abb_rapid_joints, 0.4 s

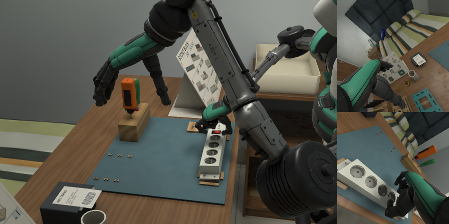R joints 65 69 -84 136 31 -80 70, 393 -222 89, -4 -20 -98, 100 -2 -4, 29, tips 16 16 107, 16 78 108, 6 43 74, -10 40 66, -21 39 59. L joints 93 57 -43 98 72 -105 31, 496 299 462, 0 -1 -100, -100 0 0, 96, tips 15 12 123, 21 -106 124, 4 -106 125, -13 -107 122, -28 -104 102. Torso joints 300. Base. Camera 287 948 775, 20 -87 -45, -98 -20 -3
T_ROB_R: MoveAbsJ [64.9,69.3,-84.0,135.6,30.8,-80.3,69.7], vmax, fine, tool0;
T_ROB_R: g_MoveTo 29.1;
T_ROB_R: Set_thumb [16.1,16.4,107.1];
T_ROB_R: Set_index [15.9,77.6,107.9];
T_ROB_R: Set_middle [5.8,43.4,74.2];
T_ROB_R: Set_ring [-9.5,40.4,65.8];
T_ROB_R: Set_little [-21.3,39.4,59.4];
T_ROB_L: MoveAbsJ [93.2,56.6,-43.4,98.1,71.7,-105.2,31.0], vmax, fine, tool0;
T_ROB_L: g_MoveTo 96.0;
T_ROB_L: Set_thumb [15.1,12.0,123.1];
T_ROB_L: Set_index [21.1,-105.7,124.2];
T_ROB_L: Set_middle [4.0,-106.2,125.3];
T_ROB_L: Set_ring [-12.5,-106.9,121.6];
T_ROB_L: Set_little [-28.1,-104.4,102.2];
Set_torso [299.9];
Set_base [0.0,0.0,0.0];

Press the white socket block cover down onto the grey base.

T_ROB_R: MoveAbsJ [64.3,70.0,-83.8,136.0,31.0,-78.4,70.0], vmax, fine, tool0;
T_ROB_R: g_MoveTo 29.6;
T_ROB_R: Set_thumb [16.1,16.0,107.3];
T_ROB_R: Set_index [15.7,77.7,107.8];
T_ROB_R: Set_middle [5.8,43.4,74.3];
T_ROB_R: Set_little [-20.9,39.5,58.8];
Set_base [0.0,0.1,0.0];
